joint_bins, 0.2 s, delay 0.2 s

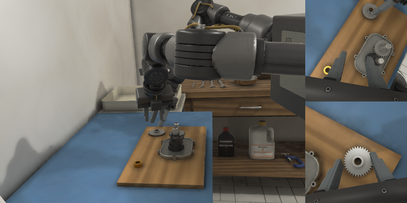R joints -51 120 14 118 -18 -10 -74, 497 -413 67, 44 22 -87, 45 -89 0, 54. L joints 97 -9 -94 74 -56 8 -88, 517 -202 166, 4 -51 -86, -100 -7 0, 38. Torso joints 692. Camera 572 786 511, -5 -96 -28, -99 8 -8

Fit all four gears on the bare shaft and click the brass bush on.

128 128 128 128 128 128 128 125 130 132 124 116 128 139 116 125 128
